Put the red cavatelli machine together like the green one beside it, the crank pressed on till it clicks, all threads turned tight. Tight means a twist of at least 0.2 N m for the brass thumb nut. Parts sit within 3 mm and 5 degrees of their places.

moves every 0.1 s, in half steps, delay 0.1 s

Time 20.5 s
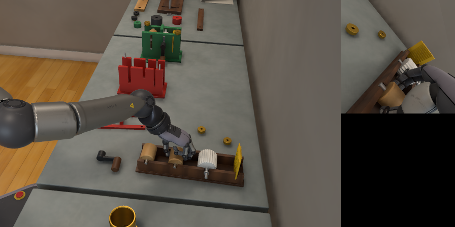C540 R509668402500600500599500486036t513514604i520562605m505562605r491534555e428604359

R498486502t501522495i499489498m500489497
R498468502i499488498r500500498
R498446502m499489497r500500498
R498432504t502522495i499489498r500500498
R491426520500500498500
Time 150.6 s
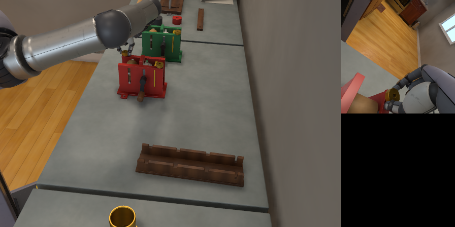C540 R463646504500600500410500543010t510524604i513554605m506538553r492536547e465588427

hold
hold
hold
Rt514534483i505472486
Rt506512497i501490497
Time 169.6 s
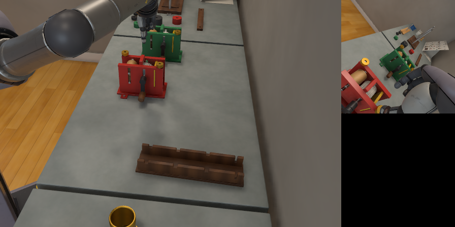C540 R482619482500600500506500600024t512514604i513564606m506537562r492534555e451574392

hold
hold
hold
hold
hold
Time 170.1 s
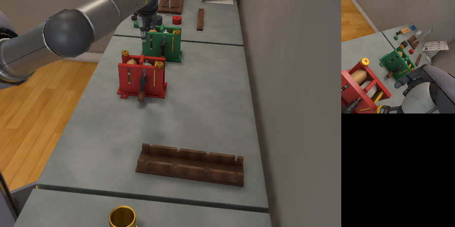C540 R482619482500600500506500600024t512514604i513564606m506537562r492534555e451574392

hold
hold
hold
hold
hold
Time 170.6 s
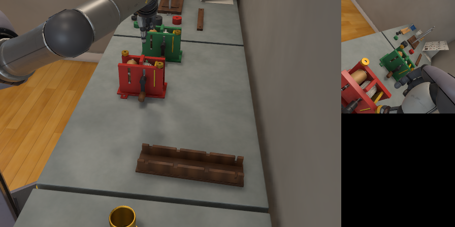C540 R482619482500600500506500600024t512514604i513564606m506537562r492534555e451574392

done
